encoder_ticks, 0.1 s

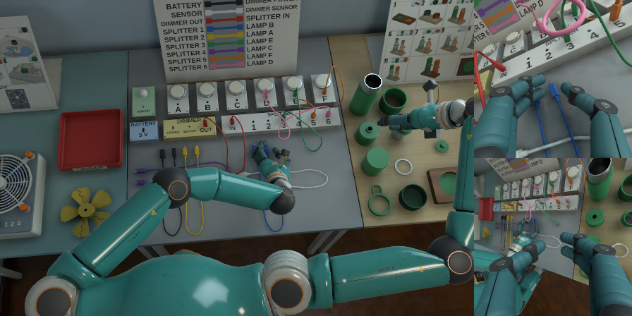R joints 147 120 -107 78 -52 92 -102, 438 -531 283, 34 48 -81, 16 -88 -45, 21, tips 0 -19 146, 12 18 147, -12 19 147. L joints 128 -16 -108 62 -127 79 5, 496 -263 33, 84 -1 -54, -24 -90 -37, 21, tips 0 20 145, 12 -19 146, -12 -18 146. Torso joints 391. Base. Camera -19 -120 1270, 37 -3 -93, -8 -100 0
3717,3413,836,2941,1462,3092,889,21,0,-19,146,12,18,147,-12,19,147,3510,1869,818,2754,602,2945,2103,21,0,20,145,12,-19,146,-12,-18,146,391,0,0,2048

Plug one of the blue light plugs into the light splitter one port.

3717,3413,836,2941,1462,3092,889,21,0,-20,146,12,18,147,-12,20,147,3499,1866,807,2752,593,2936,2107,21,0,19,145,12,-19,146,-12,-19,146,391,0,0,2048
